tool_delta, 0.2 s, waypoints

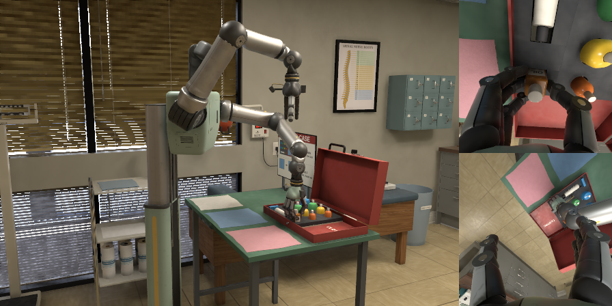R 260 98 1608, 0 100 0, 17 0 98, 126, tips 0 -75 145, 23 74 147, 0 74 147, -23 74 147. L 314 573 1742, 0 100 0, 91 0 40, 29, tips 0 24 145, 23 -21 147, 0 -23 147, -23 -4 145. Base. Camera 631, 0 15 99, 100 0 0

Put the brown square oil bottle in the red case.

R500500500 L500500504500500500485t500492498i500505499m500507498r500500500 B500500500
